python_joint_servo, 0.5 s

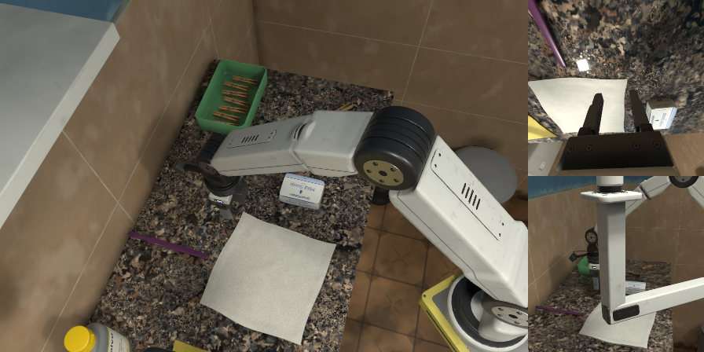R joints -35 41 89 0 50 -10, 528 291 992, 0 0 -100, 71 -71 0, 38. Camera 96 375 1834, 47 -18 -86, -47 -88 -7
arm.servo_j([-0.607, 0.716, 1.557, 0.000, 0.872, -0.180])
arm.gripper.move(0.038)

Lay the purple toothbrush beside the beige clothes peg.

arm.servo_j([-0.765, 0.996, 1.060, 0.003, 1.085, -0.024])
